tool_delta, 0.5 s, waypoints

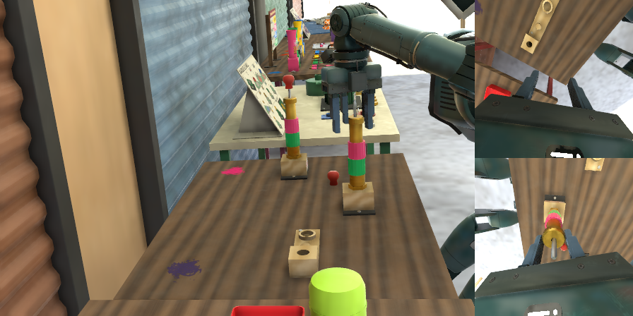R 273 370 1488, 0 100 1, -99 0 -14, 42. L 208 304 1167, -1 100 0, 99 1 17, 58. Base. Camera 1339, -3 29 96, 100 10 0

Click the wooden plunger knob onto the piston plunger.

R500499501500500611490 L500500500 B500500500
